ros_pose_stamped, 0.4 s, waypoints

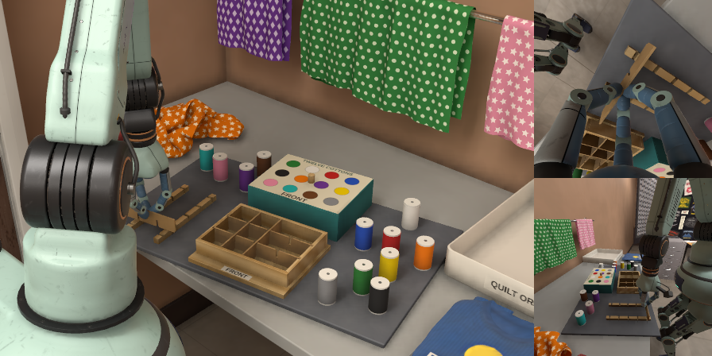R 268 257 847, 1 1 -100, 98 21 1, 0, tips 0 -9 146, 5 5 146, -6 5 146. Base. Camera -447 -712 1603, 64 59 -50, 68 -74 0
pose: {position: {x: 0.2680, y: 0.2568, z: 0.8470}, orientation: {x: 0.628, y: 0.778, z: 0.006, w: 0.003}}
gripper: {position: 0.0000}
thumb: {thumb_x: 0.0000, thumb_y: -0.0091, thumb_z: 0.1464}
index: {index_x: 0.0054, index_y: 0.0047, index_z: 0.1461}
middle: {middle_x: -0.0061, middle_y: 0.0046, middle_z: 0.1462}
base: {forward: 0.0000, left: 0.0000, turn_left: 0.000}

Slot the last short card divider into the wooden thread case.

pose: {position: {x: 0.2979, y: 0.1888, z: 0.8828}, orientation: {x: 0.469, y: 0.883, z: 0.000, w: 0.006}}
gripper: {position: 0.0011}
thumb: {thumb_x: 0.0000, thumb_y: 0.0038, thumb_z: 0.1395}
index: {index_x: -0.0086, index_y: -0.0073, index_z: 0.1352}
middle: {middle_x: 0.0078, middle_y: -0.0050, middle_z: 0.1363}
